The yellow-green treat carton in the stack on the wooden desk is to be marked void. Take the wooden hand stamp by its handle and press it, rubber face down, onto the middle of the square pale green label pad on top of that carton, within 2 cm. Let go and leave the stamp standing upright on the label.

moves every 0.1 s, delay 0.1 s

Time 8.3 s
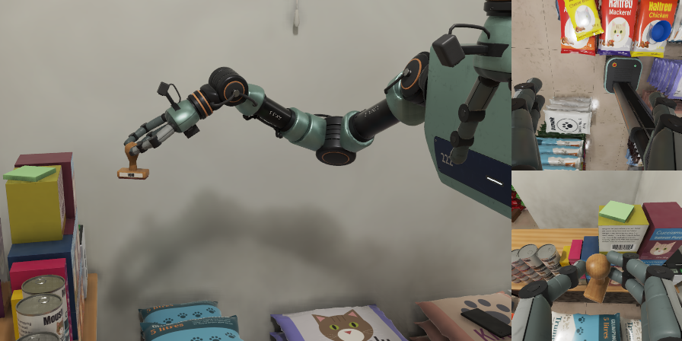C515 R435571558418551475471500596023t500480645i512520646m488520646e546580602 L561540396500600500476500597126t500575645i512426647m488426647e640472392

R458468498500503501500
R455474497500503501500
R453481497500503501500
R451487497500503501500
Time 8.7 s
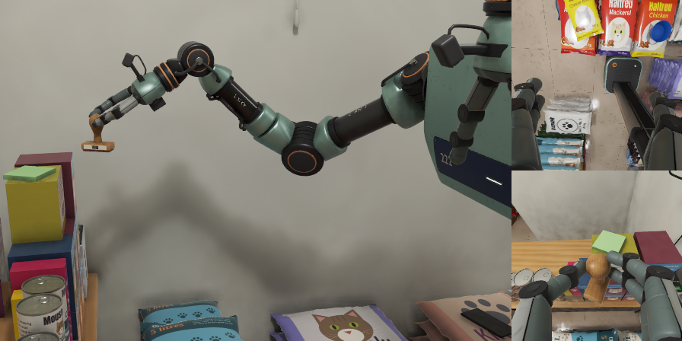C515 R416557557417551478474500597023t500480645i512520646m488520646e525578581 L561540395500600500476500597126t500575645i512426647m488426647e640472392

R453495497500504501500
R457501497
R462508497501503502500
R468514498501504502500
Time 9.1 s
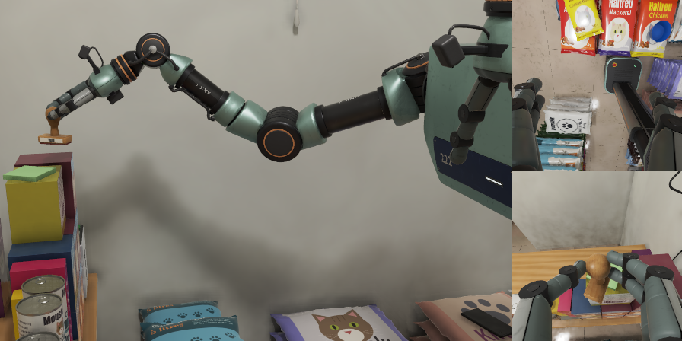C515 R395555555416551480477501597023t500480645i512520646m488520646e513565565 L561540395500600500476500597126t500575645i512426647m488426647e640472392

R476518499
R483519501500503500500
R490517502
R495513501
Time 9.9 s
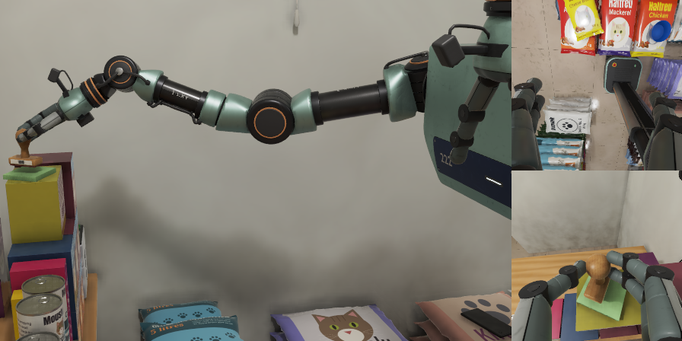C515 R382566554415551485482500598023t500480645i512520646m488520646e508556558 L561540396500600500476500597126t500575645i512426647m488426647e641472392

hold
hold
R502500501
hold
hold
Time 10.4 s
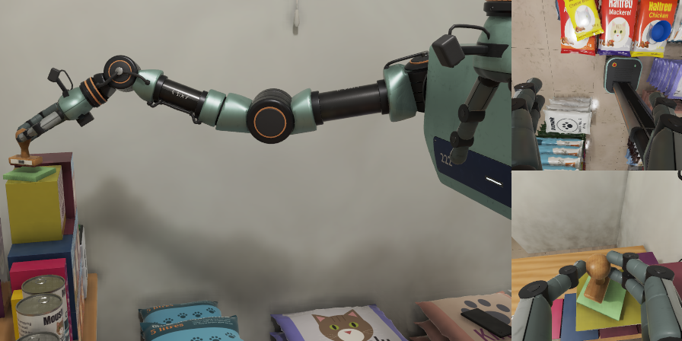C515 R382566554415551485483500598023t500480645i512520646m488520646e508556558 L561540395500600500476500597126t500575645i512426647m488426647e640472392

R502498501
hold
R502498500
R503500501t500513496i500490497m500489497
R503503503t500517493i500486495m500486495
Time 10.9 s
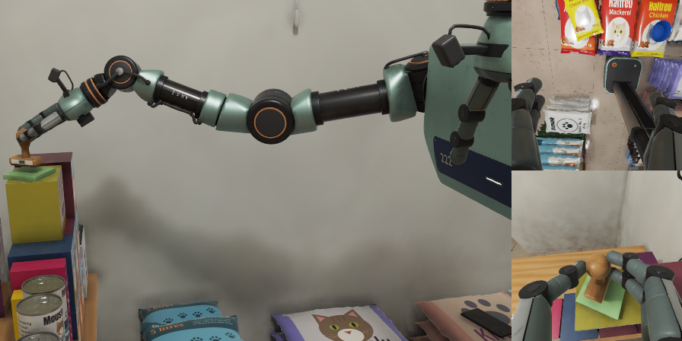C515 R382566554415551485483500598023t500480645i512520646m488520646e509556558 L561540395500600500476500597126t500575645i512426647m488426647e640472392

R503504504m500485495
R504504504t500517493
R503505503
R502505501
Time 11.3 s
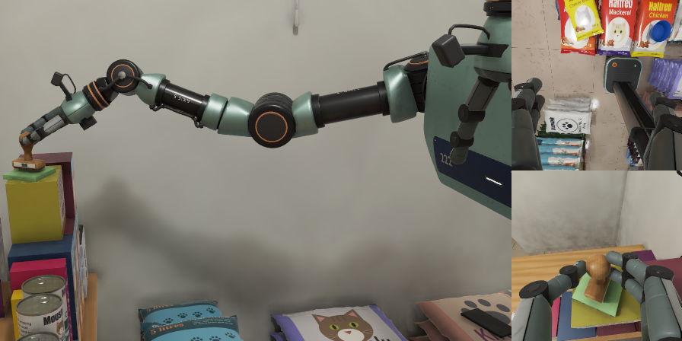C515 R383568556415551485483500598021t500481645i512519646m488520646e509558559 L561540396500600500476500597126t500575645i512426647m488426647e640472392

R501505500
R501506500
R502507500
R502507500
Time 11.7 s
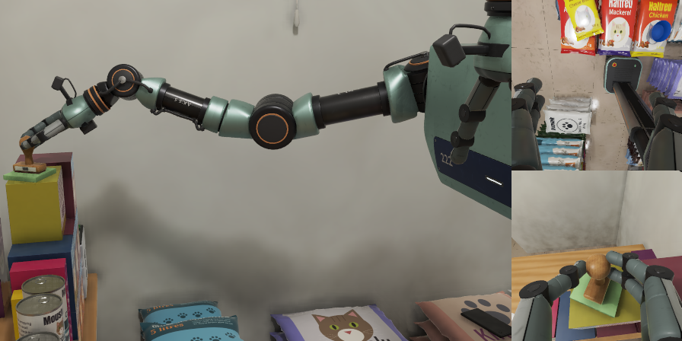C515 R383570556415550485483500598021t500481645i512519646m488520646e510559559 L561540395500600500476500597126t500575645i512426647m488426647e640472392

hold
hold
R500506500
hold
R501507501
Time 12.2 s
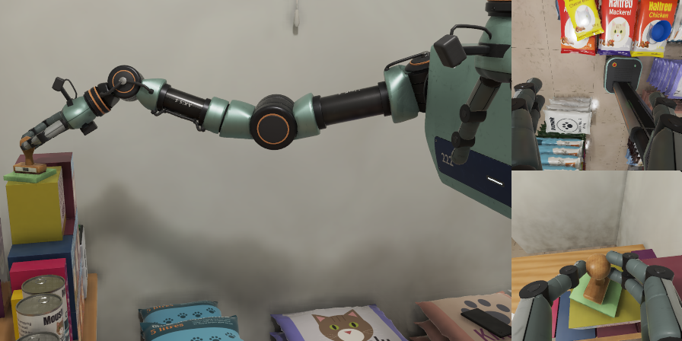C515 R383570556415550485483500598021t500481645i512519646m488520646e510559559 L561540395500600500476500597126t500575645i512426647m488426647e640472392

hold
hold
R501500501t500513496i500489497m500489497
R501499500t500504499i500496499m500496499
Rt500499500i500501500m500501500
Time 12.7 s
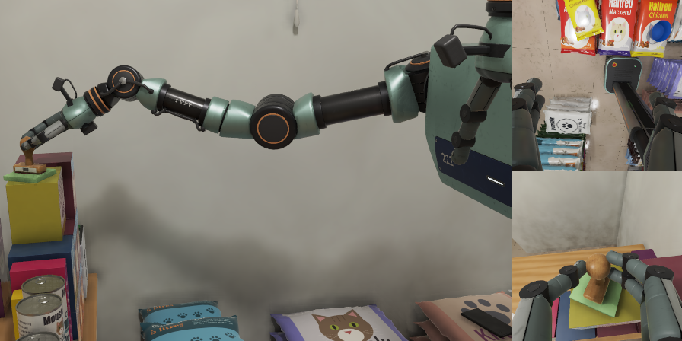C515 R383570556415551485482500598022t500481645i512519646m488520646e510559559 L561540395500600500476500597126t500575645i512426647m488426647e640472392

R502499500t500498500i500502500m500502500
R504497501t500497500i500503500m500503500
R507495502t500496500i500504500m500504500
R510493502t500488500i500512500m500512500
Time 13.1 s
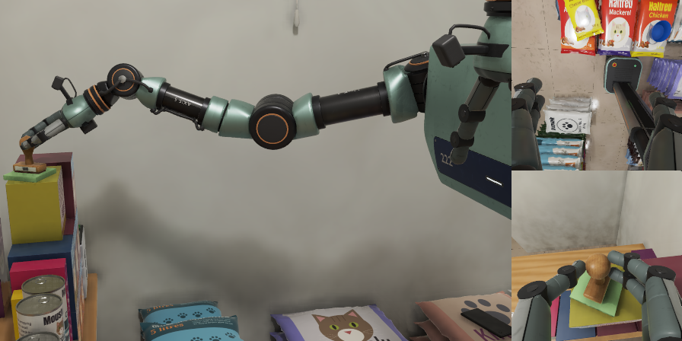C515 R383570556415551485483500598027t500478645i512522647m488522647e510559559 L561540395500600500476500597126t500575645i512426647m488426647e640472392

R513490502t500481500i500519500m500519500
R516487502t500475500i500525500m500525500
R518486503t500473500i500528500m500527500
R520485503t500474500i500526500m500526500
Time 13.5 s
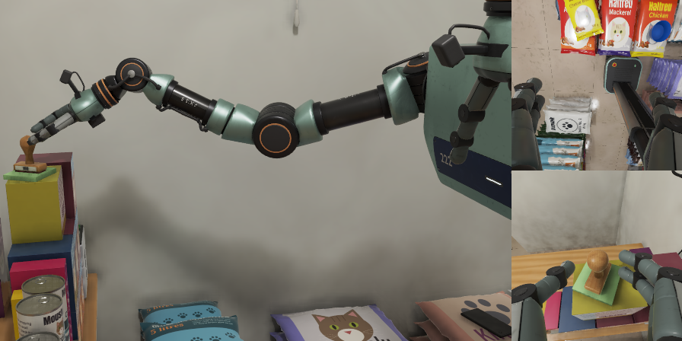C515 R388566557415551485483500598061t500460646i512539647m488539647e512564562 L561540395500600500476500597126t500575645i512426647m488426647e640472392

R522482504501500499500t500473499i500527499m500527499
R526479504t500482500i500518499
R528477504t500491500m500510499
R528476504t500497500
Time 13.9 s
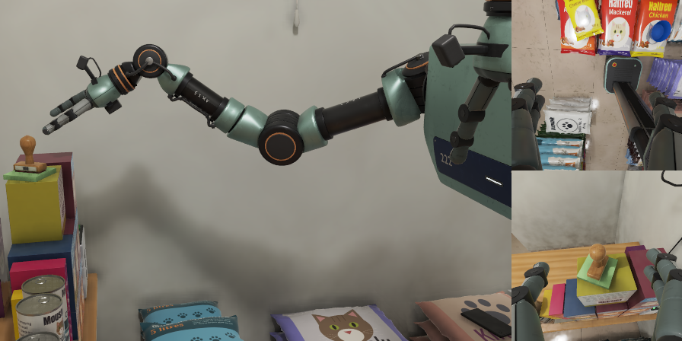C515 R397559558416552486483499599126t500428646i512571647m488571647e515569567 L561540395500600500476500597126t500575645i512426647m488426647e640472392

R527476505
R521482503500500499500
R514488502
R507493501
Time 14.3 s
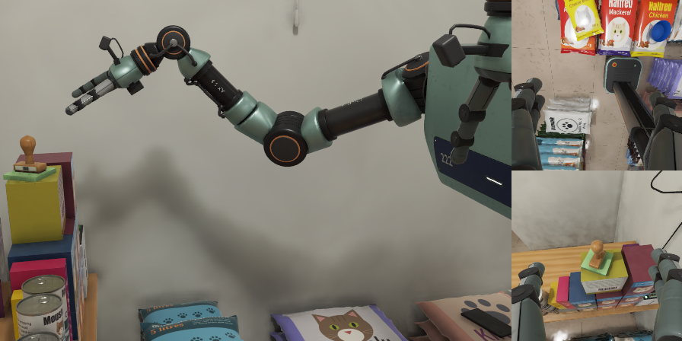C515 R408550560416552486483499599126t500425646i512574646m488574646e518571572 L561540396500600500476500597126t500575645i512426647m488426647e640472392

hold
hold
hold
hold
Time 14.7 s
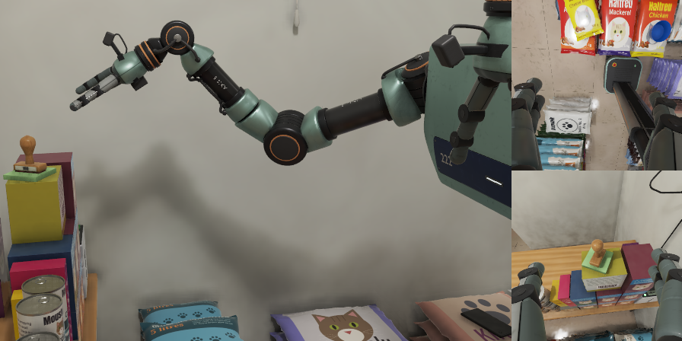C515 R409548560416553486483499599126t500425646i512574646m488574646e518570573 L561540395500600500476500597126t500575645i512426647m488426647e640472392

hold
hold
hold
hold
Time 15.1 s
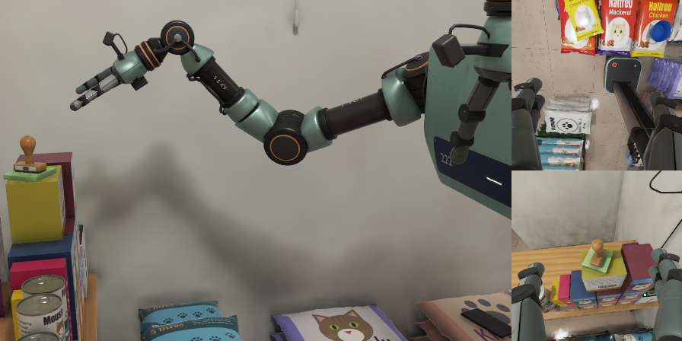C515 R410548560416553486483499599126t500425646i512574646m488574646e518570573 L561540396500600500476500597126t500575645i512426647m488426647e640472392

hold
hold
hold
hold
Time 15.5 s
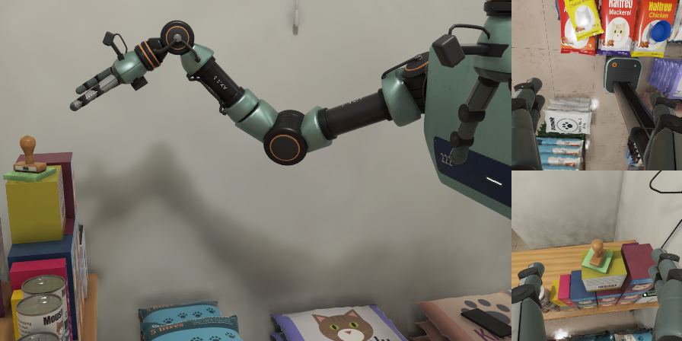C515 R409548560416553486483499599126t500425646i512574646m488574646e518570573 L561540395500600500476500597126t500575645i512426647m488426647e640472392

done
